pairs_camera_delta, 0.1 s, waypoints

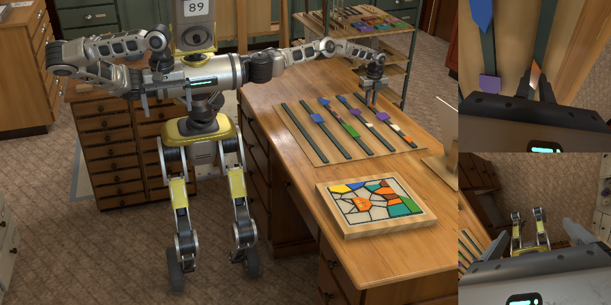R -175 -125 1287, 5 84 54, -97 16 -16, 110. L 618 -218 1960, 5 84 54, 98 -13 12, 19. Base. Camera 931, -5 -84 -54

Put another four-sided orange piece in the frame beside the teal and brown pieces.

R: position x=+1 y=+0 z=+0 | L: position x=+0 y=+0 z=+0 grip=-3 | base forward=+0 left=+0 turn_left=+0.0
